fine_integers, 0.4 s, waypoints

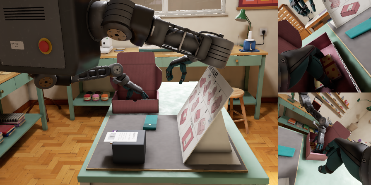R 551 -288 994, 4 17 -98, 20 96 18, 46, tips 15 17 125, 21 78 125, 4 77 125, -12 78 122. L 544 -79 838, 0 0 -100, -42 91 0, 88, tips 15 8 124, 21 -94 125, 4 -95 125, -13 -96 122. Base. Camera -751 -615 1362, 88 35 -31, 36 -93 -3
55064,-28808,99366,3130,30919,2742,4552,1497,1676,12453,2133,7762,12549,377,7693,12542,-1234,7803,12161,54392,-7919,83779,6700,-30668,-51,8771,1504,818,12412,2092,-9405,12506,398,-9501,12479,-1279,-9572,12167,0,0,0

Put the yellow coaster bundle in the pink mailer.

55076,-28806,99365,3130,30914,2745,4556,1511,1701,12460,2130,7767,12547,375,7616,12483,-1231,7809,12158,54455,-7965,83653,6709,-30686,-44,8877,1543,1066,12391,2130,-9508,12539,407,-9651,12487,-1277,-9703,12152,-3,9,2
